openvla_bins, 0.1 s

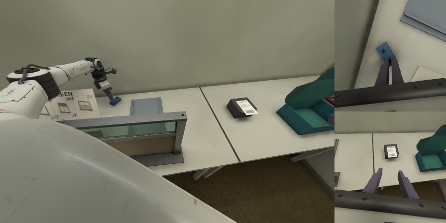R 450 22 274, 6 -2 100, 100 8 -6, 49. L -385 -81 779, 0 64 77, 62 60 -50, 8. Base. Head 28 50. Camera 584, 0 -64 -77

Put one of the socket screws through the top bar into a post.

128 128 128 128 128 128 98 128 125 124 128 128 128 1 128 128 128 128 128
